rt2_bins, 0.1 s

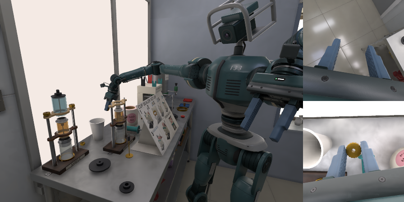R 496 -593 171, 27 -22 -94, -62 -79 0, 27. L 420 332 366, 58 1 -81, 1 -100 0, 48. Base. Camera 771 497 508, -48 -84 -26, -87 49 0

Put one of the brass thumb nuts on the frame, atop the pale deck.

0 129 141 141 128 128 133 206 128 128 128 128 128 128 144 128 128 128
